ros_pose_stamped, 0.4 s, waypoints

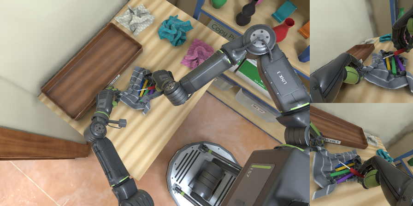R 539 -156 64, 5 6 -100, 80 -60 1, 9, tips 16 37 123, 21 61 125, 4 61 124, -12 60 122, -27 60 109. L 652 -25 46, 0 -49 -87, -67 65 -37, 0, tips 16 -44 122, 21 -57 125, 4 -54 124, -12 -52 122, -27 -54 109. Base. Camera 375 97 933, 14 -21 -97, -81 -59 1
right_pose: {position: {x: 0.5386, y: -0.1559, z: 0.0640}, orientation: {x: -0.894, y: -0.446, z: -0.038, w: 0.016}}
right_gripper: {position: 0.0090}
right_thumb: {thumb_x: 0.0156, thumb_y: 0.0372, thumb_z: 0.1232}
right_index: {index_x: 0.0212, index_y: 0.0610, index_z: 0.1246}
right_middle: {middle_x: 0.0037, middle_y: 0.0615, middle_z: 0.1242}
right_ring: {ring_x: -0.0119, ring_y: 0.0600, ring_z: 0.1216}
right_little: {little_x: -0.0272, little_y: 0.0600, little_z: 0.1092}
left_pose: {position: {x: 0.6524, y: -0.0246, z: 0.0464}, orientation: {x: 0.345, y: -0.903, z: 0.238, w: 0.093}}
left_gripper: {position: 0.0000}
left_thumb: {thumb_x: 0.0158, thumb_y: -0.0436, thumb_z: 0.1222}
left_index: {index_x: 0.0211, index_y: -0.0567, index_z: 0.1252}
left_middle: {middle_x: 0.0043, middle_y: -0.0542, middle_z: 0.1240}
left_ring: {ring_x: -0.0125, ring_y: -0.0517, ring_z: 0.1218}
left_little: {little_x: -0.0274, little_y: -0.0535, little_z: 0.1095}
base: {forward: 0.0000, left: 0.0000, turn_left: 0.000}

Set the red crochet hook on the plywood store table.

right_pose: {position: {x: 0.4405, y: -0.1998, z: 0.0599}, orientation: {x: -0.784, y: -0.620, z: -0.007, w: 0.001}}
right_gripper: {position: 0.0000}
right_thumb: {thumb_x: 0.0155, thumb_y: 0.0422, thumb_z: 0.1213}
right_index: {index_x: 0.0210, index_y: 0.0579, index_z: 0.1236}
right_middle: {middle_x: 0.0037, middle_y: 0.0619, middle_z: 0.1240}
right_ring: {ring_x: -0.0118, ring_y: 0.0594, ring_z: 0.1213}
right_little: {little_x: -0.0272, little_y: 0.0599, little_z: 0.1092}
left_pose: {position: {x: 0.6520, y: -0.0250, z: 0.0466}, orientation: {x: 0.345, y: -0.903, z: 0.238, w: 0.092}}
left_thumb: {thumb_x: 0.0166, thumb_y: -0.0513, thumb_z: 0.1193}
left_index: {index_x: 0.0202, index_y: -0.0506, index_z: 0.1226}
left_middle: {middle_x: 0.0043, middle_y: -0.0530, middle_z: 0.1234}
left_ring: {ring_x: -0.0125, ring_y: -0.0525, ring_z: 0.1218}
base: {forward: 0.0000, left: -0.0001, turn_left: 0.000}
